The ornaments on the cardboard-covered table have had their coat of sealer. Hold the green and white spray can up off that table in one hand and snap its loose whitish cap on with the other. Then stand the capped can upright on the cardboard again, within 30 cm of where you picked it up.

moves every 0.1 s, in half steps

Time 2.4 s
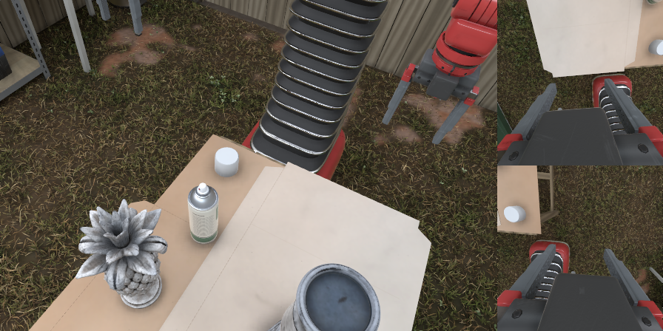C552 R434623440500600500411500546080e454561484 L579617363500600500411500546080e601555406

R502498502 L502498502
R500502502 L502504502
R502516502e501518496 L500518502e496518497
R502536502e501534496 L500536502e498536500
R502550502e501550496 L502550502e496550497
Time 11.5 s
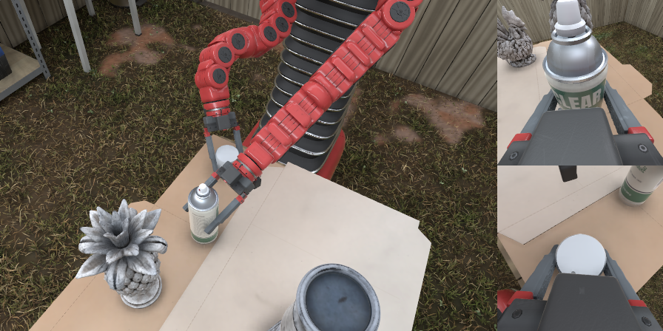C552 R499701401524572435406499465064e518653481 L482685350434541437431500572065e559643429

R503398478500502500500 L524464503498502500500e519494507
R506376469500504500500 L538462501498506502500e543478492
R501366460 L542464504498512502500e562458470
R504368456500504500500 L546466502500516502500e567462465
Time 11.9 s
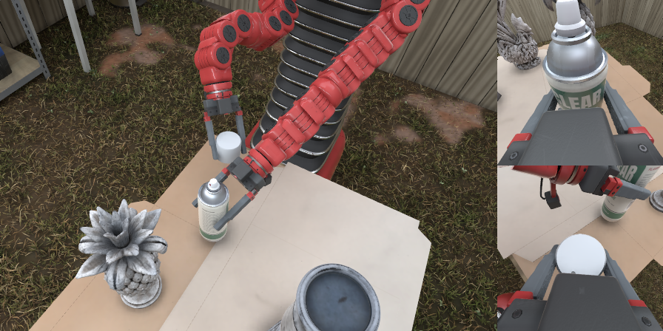C552 R500681396522573435406499467064e519643475 L488680350432540439433500574065e564642430

R502366452e476430452 L546468506500520500500
R504366454500504498500e472428452 L546464506500522500500
R502366456e468422455 L541458507500522500500e525506497
R500366454498504498500e467414457 L535456507498518502500e523504497
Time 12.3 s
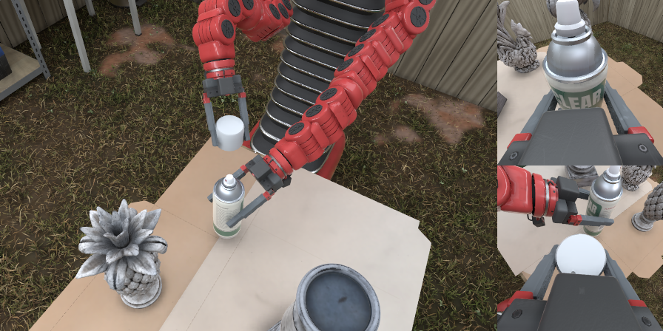C552 R500658387521573435405500469064e515630467 L495674350425541448443500582065e573639428

R502368454498504500500e459416458 L523458507498516502500e519496496
R503374444498504500500e447418459 L515468506498512502500e518494488
R505382430498504500500e431416459
R510406412e417418453
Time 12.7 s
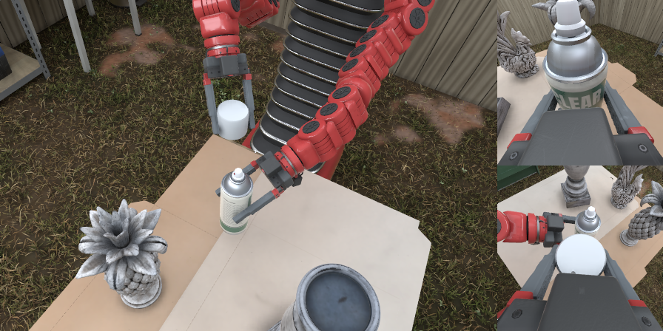C552 R501638376519573435404499471064e508615460 L498670351422540452448500585065e575639428

R516432397498504500500e425422444
R519456389e440424438
R518478395496506497500e460428438
R514486411e482432451 L502494502
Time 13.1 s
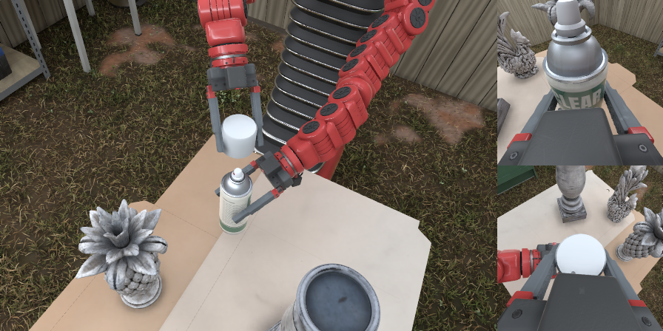C552 R504631357518574435404500473063e496600449 L498670351422540452448500585065e576639427

R511492431e493438459
R506494454 L501494504
hold
R503496494498502500500
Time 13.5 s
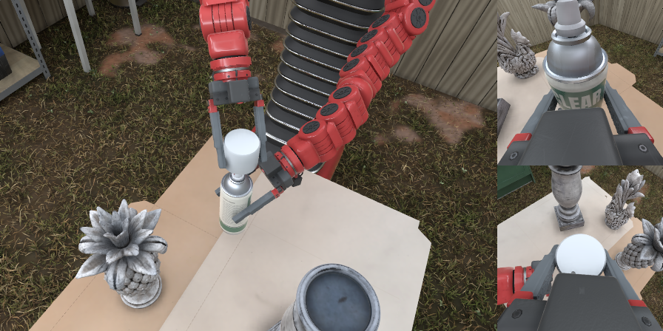C552 R505631349518573434403500474063e495591444 L498670351422540452448500585065e576639427

R502498502
hold
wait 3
R499498504
R499498506
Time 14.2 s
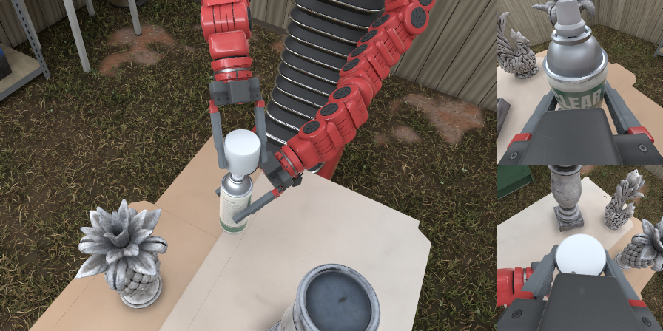C552 R505631349518573433403500474063e496592444 L498670351422540452448500585065e576639427

hold
hold
hold
R500516502
R498536500
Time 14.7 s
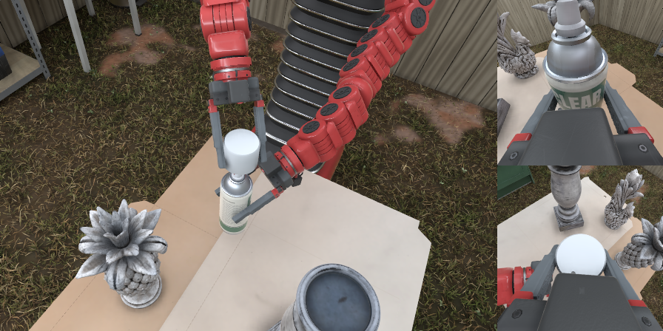C552 R505631349517573433403500474063e495592444 L498670351422540452448500585065e576639427

R500558500
R500566502
R502564502
R499556504
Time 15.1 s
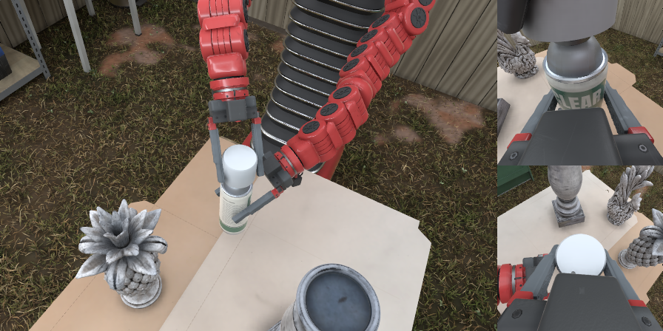C552 R505643349518573434403500474063e496599444 L498670351422540452448500585065e576639427

R499540504
R499528504
R502522502
R502522502
